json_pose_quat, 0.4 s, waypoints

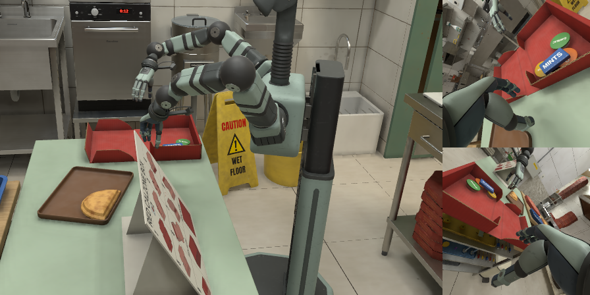R 568 -184 956, 4 20 -98, 15 97 21, 81, tips 12 -11 103, 18 89 104, 3 89 105, -11 90 102. L 438 195 957, 3 11 -99, -70 72 5, 53, tips 12 -7 104, 20 -73 105, 5 -72 105, -8 -34 55. Base. Camera 42 1640 1674, 11 -89 -44, -99 -14 5
{"right": {"position": [0.568, -0.184, 0.956], "rotation": [0.012, 0.075, 0.992, 0.103], "gripper": 0.081, "thumb": [0.012, -0.011, 0.103], "index": [0.018, 0.089, 0.104], "middle": [0.003, 0.089, 0.105], "ring": [-0.011, 0.090, 0.102]}, "left": {"position": [0.438, 0.195, 0.957], "rotation": [0.036, -0.374, 0.926, 0.042], "gripper": 0.053, "thumb": [0.012, -0.007, 0.104], "index": [0.020, -0.073, 0.105], "middle": [0.005, -0.072, 0.105], "ring": [-0.008, -0.034, 0.055]}, "base": [0.000, 0.000, 0.000]}

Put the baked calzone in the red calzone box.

{"right": {"thumb": [0.013, -0.010, 0.103], "ring": [-0.011, 0.089, 0.102]}, "left": {"position": [0.473, 0.282, 0.958], "rotation": [0.069, -0.500, 0.860, 0.073], "gripper": 0.061, "thumb": [0.012, -0.003, 0.104], "index": [0.020, -0.076, 0.105], "middle": [0.005, -0.075, 0.105]}}
